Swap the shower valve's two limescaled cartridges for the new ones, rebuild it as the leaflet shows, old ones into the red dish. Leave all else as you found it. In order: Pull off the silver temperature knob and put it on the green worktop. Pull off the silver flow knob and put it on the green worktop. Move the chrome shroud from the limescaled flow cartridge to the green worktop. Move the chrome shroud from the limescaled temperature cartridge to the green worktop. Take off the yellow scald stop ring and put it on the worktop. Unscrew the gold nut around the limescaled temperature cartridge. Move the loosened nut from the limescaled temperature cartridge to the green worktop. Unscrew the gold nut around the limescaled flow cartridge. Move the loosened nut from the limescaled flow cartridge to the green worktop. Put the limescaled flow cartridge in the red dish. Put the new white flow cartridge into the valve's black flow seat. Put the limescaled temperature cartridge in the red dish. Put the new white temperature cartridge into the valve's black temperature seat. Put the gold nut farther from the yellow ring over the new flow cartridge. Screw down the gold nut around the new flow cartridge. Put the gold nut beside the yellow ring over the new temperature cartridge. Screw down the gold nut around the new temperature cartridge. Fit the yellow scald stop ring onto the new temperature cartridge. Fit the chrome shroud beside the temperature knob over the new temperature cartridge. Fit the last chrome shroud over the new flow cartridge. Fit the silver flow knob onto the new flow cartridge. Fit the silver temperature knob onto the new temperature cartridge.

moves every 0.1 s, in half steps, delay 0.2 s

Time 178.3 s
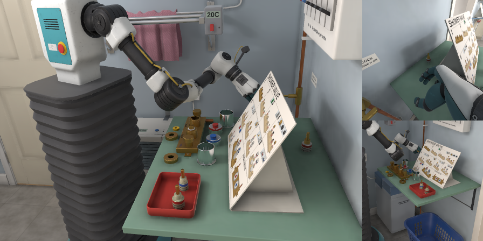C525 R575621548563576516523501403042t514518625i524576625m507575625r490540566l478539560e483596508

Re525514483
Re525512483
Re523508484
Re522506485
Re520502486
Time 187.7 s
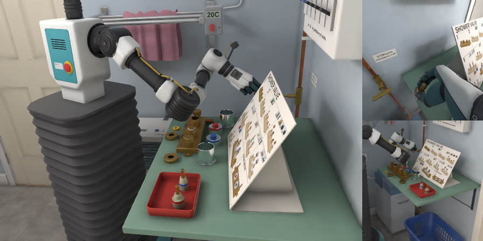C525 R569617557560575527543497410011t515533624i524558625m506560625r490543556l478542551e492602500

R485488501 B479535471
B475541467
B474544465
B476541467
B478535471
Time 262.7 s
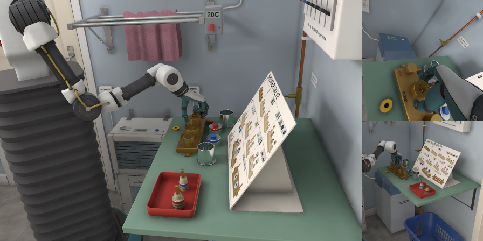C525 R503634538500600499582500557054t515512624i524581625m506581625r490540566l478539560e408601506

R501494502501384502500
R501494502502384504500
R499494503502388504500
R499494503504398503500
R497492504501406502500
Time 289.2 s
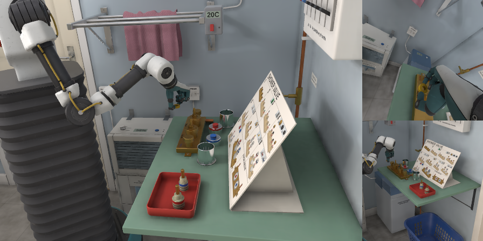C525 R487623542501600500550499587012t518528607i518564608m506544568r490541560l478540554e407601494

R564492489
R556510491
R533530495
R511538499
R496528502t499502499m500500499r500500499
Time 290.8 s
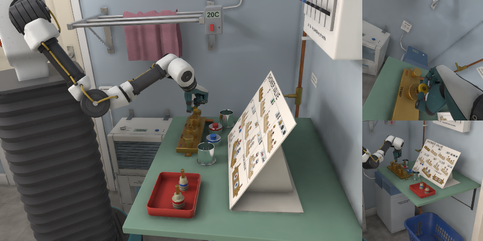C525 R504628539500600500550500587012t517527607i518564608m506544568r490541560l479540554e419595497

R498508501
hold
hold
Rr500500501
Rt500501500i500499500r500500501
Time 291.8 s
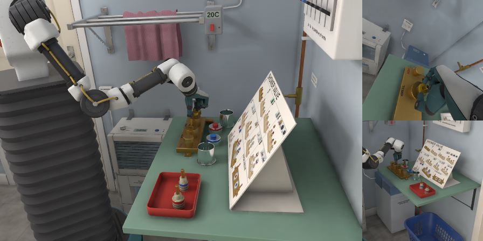C525 R504631539500600500549499587016t518525607i517567608m506544567r490541560l479540554e418596498

R503422501r500500503
R524444508t500501499m500500503
R552474515m500500502r500500502l500500502
R578496522498502501500r500500502
R593510526500508500500
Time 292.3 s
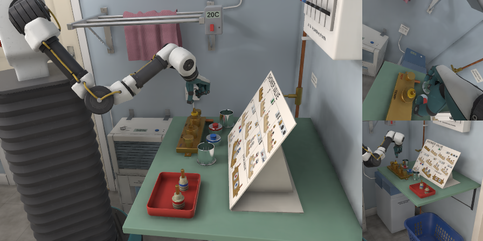C525 R507617540500600501550499587026t516518606i516575607m506543573r490541563l478540557e423593497

R599518530499520498500r500499501l501499501
R596522529499530498500r500499501
R578522522499524498500
R556520515r500500501
R529512508
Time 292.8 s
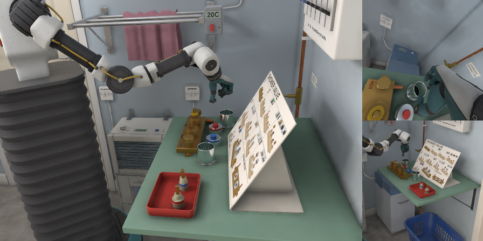C525 R531621546499600500562500579026t516519606i516575607m506543574r490540565l479539559e438580513

R509504505
hold
R498496501
hold
hold
hold
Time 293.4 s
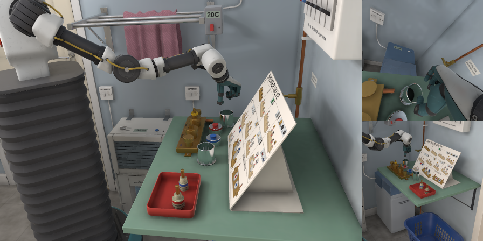C525 R537624547500600500564500577026t516519606i516575607m506543574r490540566l479539559e444572518

hold
hold
R496494500
R495494498
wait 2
R496496502
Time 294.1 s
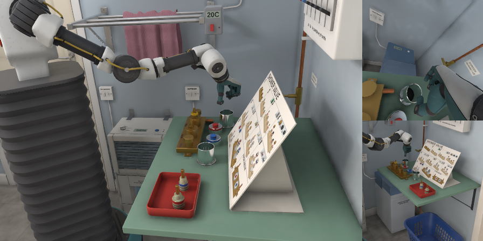C525 R537624547500600500564500577026t516519606i516575607m506543574r490540566l479539559e444573518

hold
Rt500499501i500501502m500500501
Rt501495509i500507511m500501512
Rt503485516i501518517m499513534
Rt499476515i505525513m499544547
Rt499476507i507520505m501557536
Rt498486501i504507501m501543515
Rt499494499i503503499m501524501
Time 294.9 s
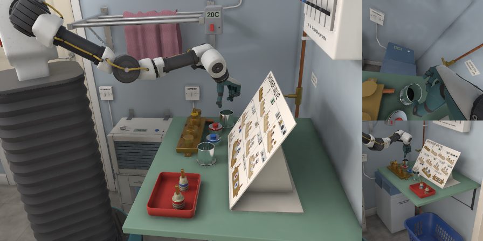C525 R537624547500600500564500577058t518503622i517595624m505557610r490540566l479539559e444573518

Rt499497499m500510499
hold
Ri501501500
hold
R498498501t500511502i500487502m500491501
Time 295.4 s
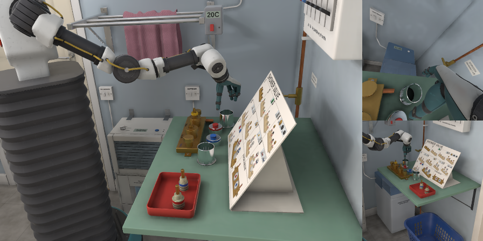C525 R537624547500600500564500577096t515488623i523605624m506606625r490540566l479539559e444573518

R498506501500502500500i500485501m500487500
R496514502i500488500m500488500
R496520502499502498500t500505500i500497500m500495500
R496520500t500504500i500499500m500496500
R497512499t500504500
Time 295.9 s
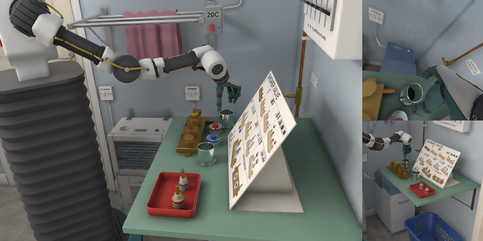C525 R537626547500600500564500577080t515498625i524591625m506594625r490540566l479539559e444572518

R498502501i500498500r500500499
Rt500501500i500500499r499500500
Rt500503500i500499500m500498500r500500499
Rt499501500i500501500m501500500r500500501
hold
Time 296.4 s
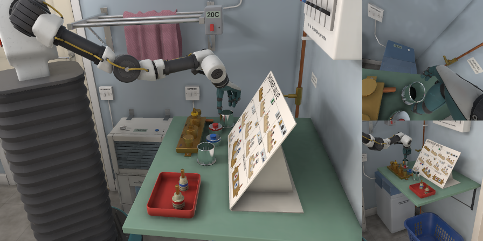C525 R537629547500600500565500576072t516503625i524590625m506590625r490540566l479539559e444572519

Rm500501500
hold
Rt500501500i500497500m500498500
R496508500t500504500i500495500m500495500
R496524497i500495500m500495500
R497532499t500504500i500495500m500495500
R497528499t500504500i500495500m500495500
R496518502t500504500i500495500m500495500
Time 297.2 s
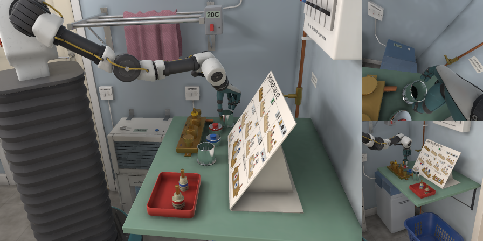C525 R537633547500600500565500576063t515507625i524585625m506585625r490540567l479539559e444572519

Rt500504500i500495500m500495500
R496496502500498500500t500504500i500495500m500495500
Rt500499500i500495500m500499500
Rt500504500i500499500m500499500r500500499
Rt501511499i500497500m500497499r500500497l500500498
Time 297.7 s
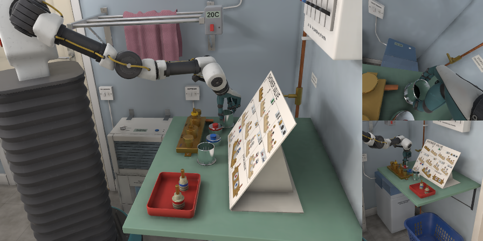C525 R537636547500600500564500577054t515510625i524579625m506579625r490540567l479539559e446570520

R496490500t501517498i499495499m500494498
R496478500t501515498r500500497l501500497
R493458499t501515499i499491499m500491499r500500497
R486438498m500491499r500500497l501501498
R473424495r500500497l500500498
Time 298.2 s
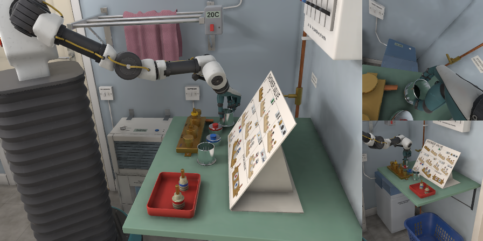C525 R537634547500600500564500577052t515512624i524579625m506579625r490540563l479539557e446570520

R458418491r500500497l500500498
R440420487
R427424482t501516498i499493499r500501497l500501498
R414434479
R406442477
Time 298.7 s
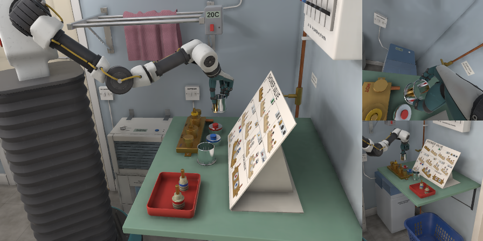C525 R528616545501600500564500577052t515511625i524578625m506578625r490540559l479540554e438581513

R405462479t500516498r499501499l500501499
R415480481
R438510488
R465538492r500501499l500501499
R486558498
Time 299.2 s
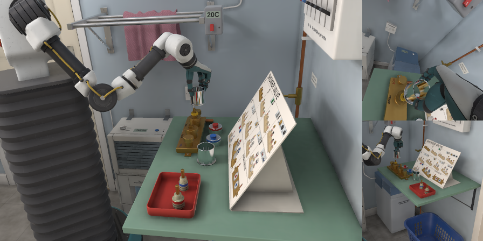C525 R506606539501600500564499577052t515511624i524578625m506578625r490541557l478541552e425592500

R496562500
R498546501
R498522501
hold
hold
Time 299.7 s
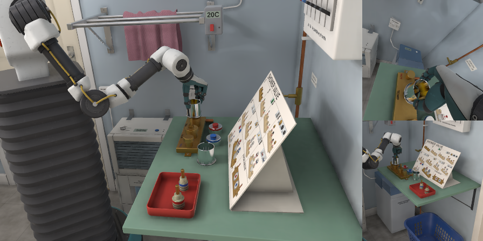C525 R504619539500600500564500577052t515511624i524578625m506578625r490542556l478542551e418596497

hold
R499498503
R500502504
R500512504
R499522503
R498528501
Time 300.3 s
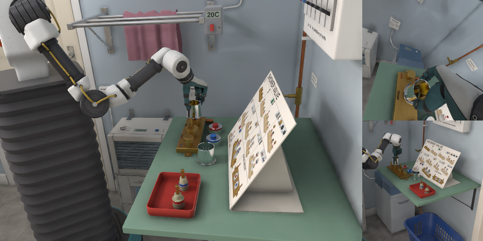C525 R504620539500600500564500577052t515511624i524578625m506578625r490542556l478542551e418596498

R498530501
R496530502
R496528502
R498522501
R498514501
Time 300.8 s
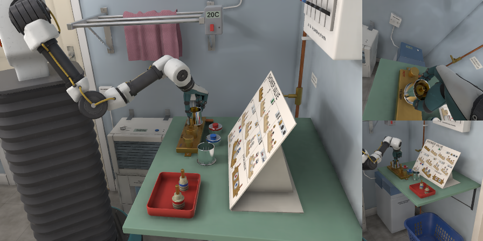C525 R504628539500600500564500577052t515511624i524578625m506578625r490542556l478542551e416597499

hold
R497500499
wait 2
Rt501508499i500496499m500496499
Rt500499500i500499500m500499500
Rt500498500i500502500m500502500
R496494502t500496500i500504500m500504500
R496472502t500491500i500512500m500512500r500499502l500499501
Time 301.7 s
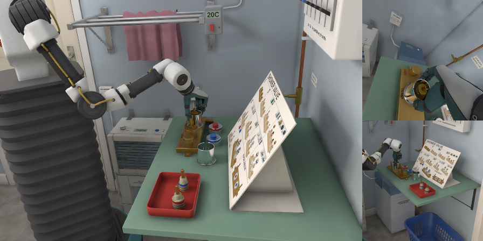C525 R504631539500600500564500577054t515510624i524579625m506579625r490542556l478542551e415598499

R498444501t500492500m500511500r500497503l501498505
R500424500t500497500m500507500r500499506l500499503
R498420496r500499504l501498505
R500438473r500500503l501499504
R505462442r500500502
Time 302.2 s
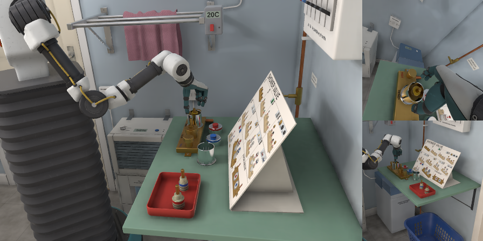C525 R504621539500600500564500577073t515502624i524590625m506591625r490540561l478541555e417597498

R509482413r500500502l500500502
R511492399r500500502
R510498393r500500502l500500501
R510502393r500500502
R509506395
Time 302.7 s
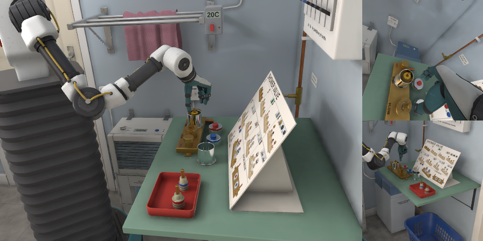C525 R506614523500600500564500577073t515503624i524591625m506591625r490540564l478539559e420589479

R511510395500502500500
R512518396
R511524399
R510532411
R506538426
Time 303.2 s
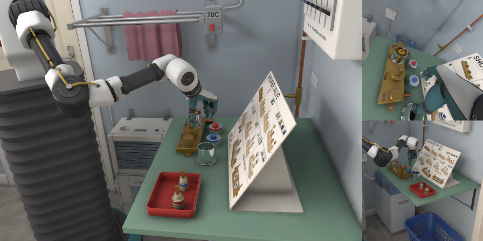C525 R509618493500600500565500576073t515503624i524591625m506591625r490540566l478539559e418573455

R502544454
R501542479
R501526497
R498510501
hold
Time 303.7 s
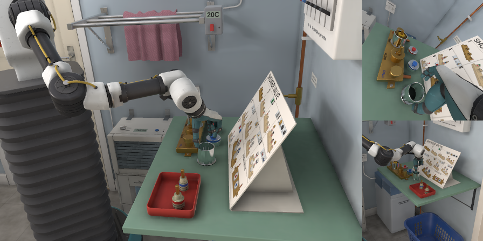C525 R510628480500600500565500576073t515503624i524591625m506591625r490540566l478539559e417570452

hold
hold
R499514503t500505500i500494500m500495500
R501530502
R499536503t500505500i500495500m500495500
R499526503t500505500i500495500m500495500
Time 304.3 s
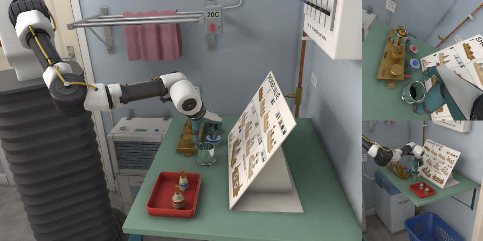C525 R510630479500600500565500576070t515504624i524589625m506590625r490540566l478539559e417572453

R498514501i500495500m500495500
Rt500504500i500495500m500495500
R498498501500498500500t500504500i500495500m500495500
Rt500499500i500495500m500495500
Rt500504500i500499500m500499499
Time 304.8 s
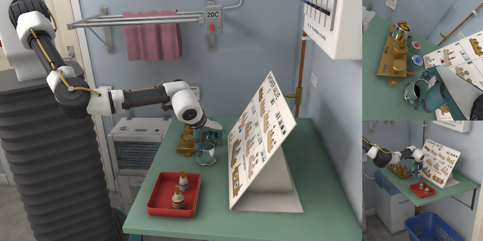C525 R511636479500600500565500576055t515511624i524581625m506582626r490540566l478539559e418575457

R498494501t501511499i499498500m500497499r500501498l501500498
R498486501t501517499i499496500m500496499r500500497
R497474504i499494500m500494499r500500497l501500497
R495452509t501515498i499491499m500491498r500500497
R493430517r500500497l500500498
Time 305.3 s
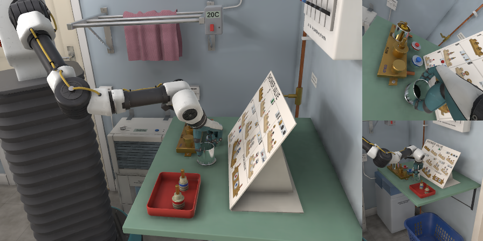C525 R511636479500600500564500577052t515513624i524580626m506580625r490540564l479539558e418575457

R488420530r500500497l500500498
R483418548r500500497l500500498
R477422567
R471428583t500515498m500492499r500501497l500501498
R468438594
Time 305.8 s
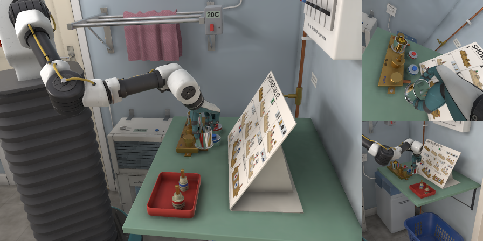C525 R509620485500600500564500577052t515513624i524579626m506580625r490540560l479539554e417568449

R468448598
R469466593r500501499l500501498
R471488583
R480518559500500500500
R489546532r499501499l500501500
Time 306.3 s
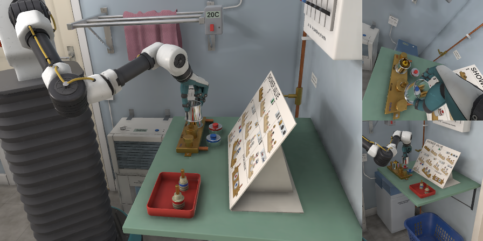C525 R502606507500600500564500577052t515513624i524579626m506580626r490541557l478541552e417573454

R496560511
R497560504
R498538501
hold
R499498503
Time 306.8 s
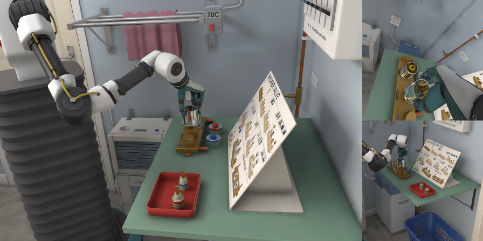C525 R499617515500600500564500577052t515513624i524579626m506580626r490542556l478542551e413585465

R499498503
hold
hold
hold
hold
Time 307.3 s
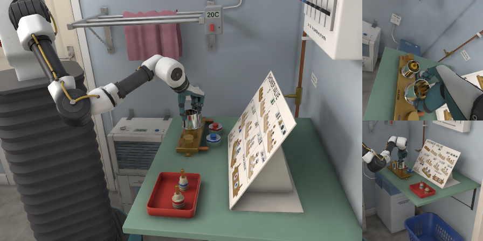C525 R499620515500600500564500577052t515513624i524579626m506580626r490542556l478542551e413586466

hold
hold
R499498503
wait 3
R499498503
R500502504
R500516504
R499530503
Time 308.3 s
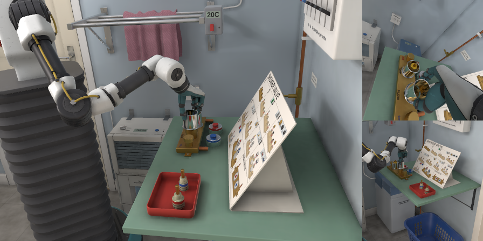C525 R499620515500600500564500577052t515513624i524579626m506580626r490542556l478542551e413586466

R499538503
R498538501
R498532501
R498524501
R497512504
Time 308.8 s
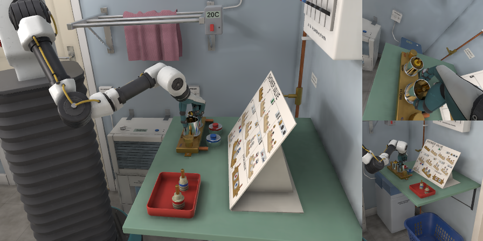C525 R500628515500600500564500577052t515512624i524579626m506580626r490542556l478542551e411590470

hold
R498498501
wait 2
Rt500508499i500496499m500496499
Rt499500500i500499500m500499500
Rt500498500i500502500m500502500
R498494501t500496500i500505500m500504500
R498472501t500491500i500512500m500511500r500499502l500499501
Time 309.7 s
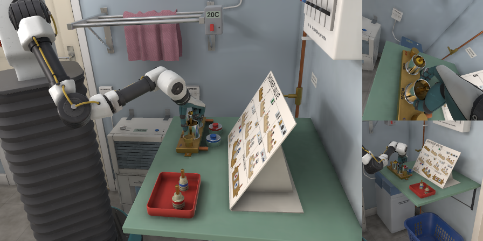C525 R500631516500600500564500577054t514511624i524579625m506580625r490542556l478542551e410591471

R499448503t501492500r501497503l501498505
R499428503t501496500i500506500m500506500r500499506l500499503
R503424501r500499504l501499505
R523442493r500500503l501499504
R551468486r500500502
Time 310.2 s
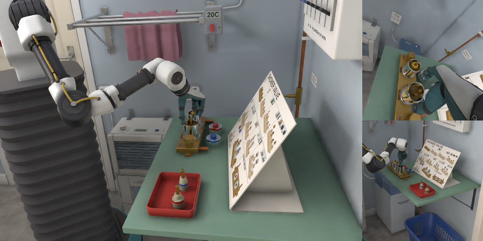C525 R500621515500600500564500577073t515503624i524591625m506591626r490540561l478541555e412588468

R575492477r500500502l500499502
R583506475r500500502
R569520478r500500502l500500501
R548534485r500500502
R523552493
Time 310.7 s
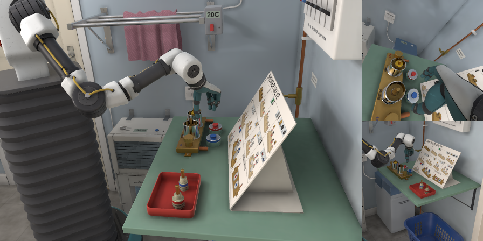C525 R515617510499600500564500577073t515503624i524591625m506591626r490540564l478539559e424583473

R505564497
R497564499
R496554500
R496532502
R498512501
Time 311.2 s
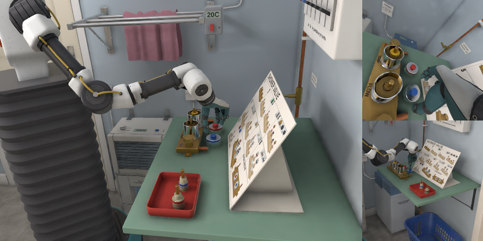C525 R520631508499600500564500577073t515503624i524591625m506591626r490540566l478539559e427585480

hold
hold
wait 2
R496508502t500506500i500495500m500495500
R495522503
R494534501t500506500i500495500m500495500
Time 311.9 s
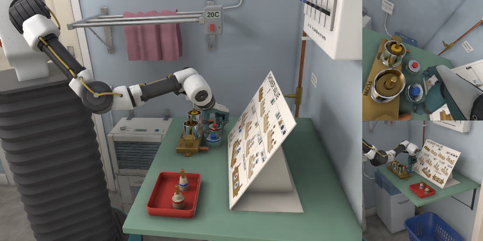C525 R520635508500600500564500577073t515503624i524591625m506591626r490540566l478539559e427585482

R496538500t500505500i500495500m500495500
R496530502t500505500i500495500m500495500
R496520502t500505500i500495500m500495500
R498508501t500504500i500495500m500495500
Rt500504500i500495500m500495500
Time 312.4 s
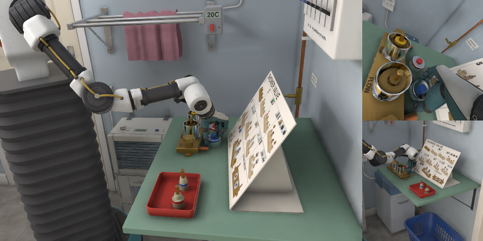C525 R519643508500600500564500577056t515511624i524583625m506582626r490540566l478539559e427587484

Rt500504500i500495500m500494500
Rt499499500i500495500m500500499
Rt499500500i500499500m500499499
Rt500510499i499497499m500495498r500501499l500500499
R496488502t502520497i499493499m500490498r500500497l501500497
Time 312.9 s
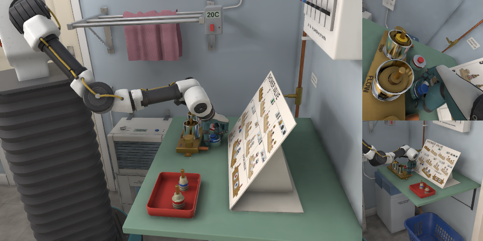C525 R520644509500600500564500577048t515514624i524576626m506578626r490540566l478539559e427587485

R496474502t502525495i499490498m500488497
R498448501i499489498r500500497l501501497
R498426501i499488498m500487497r500500497l501500498
R495410503r500500497l500500498
R490408503r500500497l500500498
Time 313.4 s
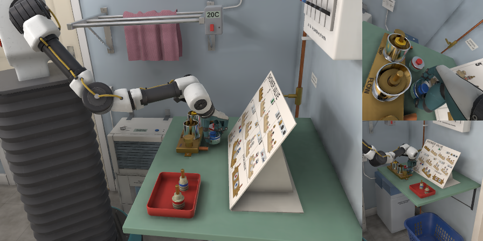C525 R519640509500600500564500577045t515517624i524575625m506577625r490540563l479539556e426587483

R483414506
R475426508t502523495r500501497l500501498
R464440513
R454458516
R441476520r499501499l500501499
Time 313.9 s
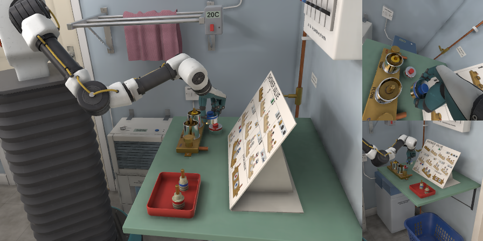C525 R517619510500600500564500577045t515516624i524575625m507577625r490540559l479540553e425583475

R433494522
R437512522
R451522517r500501499l500501499
R470516512
R489506505
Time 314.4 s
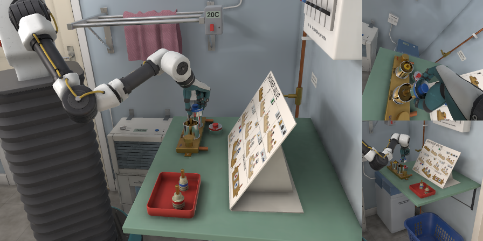C525 R503615514500600500564500577045t516516624i524575625m507577625r490541557l478541552e416584466

hold
hold
hold
hold
R499498503
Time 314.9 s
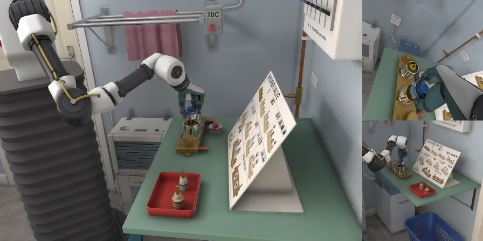C525 R499618515500600500564500577045t516516624i524575625m507577625r490542556l478542551e413586466

R501502502
R501514502
R499522503
R496524502
R498518501
hold
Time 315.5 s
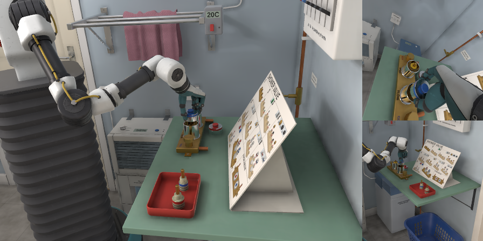C525 R500621515500600500564500577045t516516624i524575625m507577625r490542556l478542551e413587467

hold
hold
R499502503t502532492i498484497m499483495r500501500
R499506503t503534490i498483496m499482494
R498512501
